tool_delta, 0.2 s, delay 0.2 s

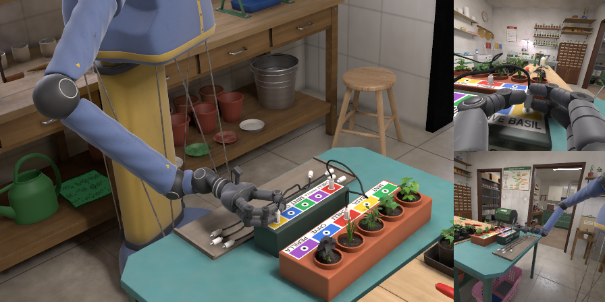R 66 983 1462, 75 3 -66, -66 -3 -75, 5, tips 0 -16 158, 15 9 161, -15 14 160. Base. Camera 1878, -3 47 88, 100 7 0

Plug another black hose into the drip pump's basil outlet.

R496499500500500500495t500502499i500497498m500498499 B500500500
